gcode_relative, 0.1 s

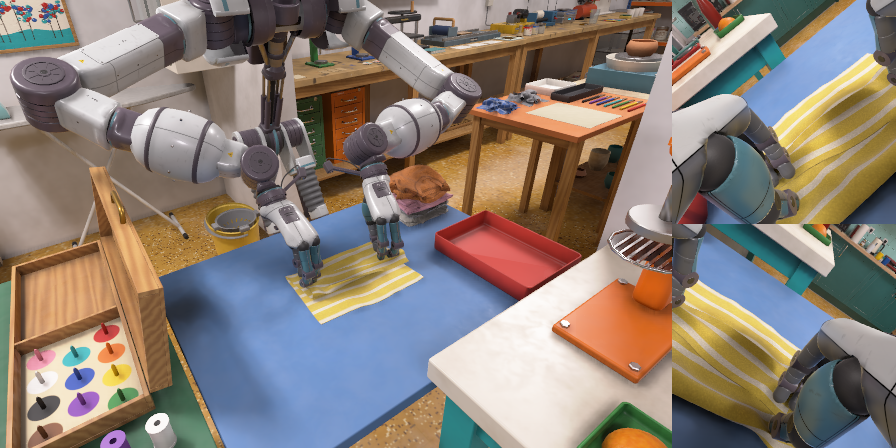R 643 -294 23, 7 0 -100, 100 -2 7, 13, tips 21 41 153, 30 75 155, 6 75 154. L 669 -102 24, 7 -2 -100, -97 21 -7, 14, tips 22 -41 153, 30 -75 155, 6 -76 154. Base. Camera 1302 -621 585, -73 46 -51, 55 83 -5

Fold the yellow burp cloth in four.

T1 G91 G1 X1.0 Y0.0 Z-0.6 A0.0 B0.4 C0.2 S16.0
T1 M100 (thumb) -0.7 -1.1 -0.2
T2 G91 G1 X1.0 Y-0.4 Z-0.3 A0.2 B0.5 C0.3 S16.4
T2 M100 (thumb) 0.1 1.3 0.1
T2 M100 (index) 0.0 -1.2 0.0
